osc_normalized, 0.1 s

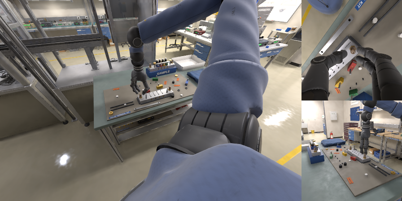R 560 -459 102, 0 0 -100, 97 23 0, 25, tips 0 -24 176, 15 23 178, -15 23 178. Base. Head -48 44. Camera 109 -70 585, 48 -53 -70, -74 -67 0

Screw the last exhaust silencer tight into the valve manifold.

[0.003, -0.006, 0.002, 0.001, 0.000, 0.282, 0.68, 0.000, 0.000, 0.000, 0.000, 0.000, 0.000, 0.000, 0.000, 0.000, 0.000, 0.000, 0.000, 0.000, 0.000]
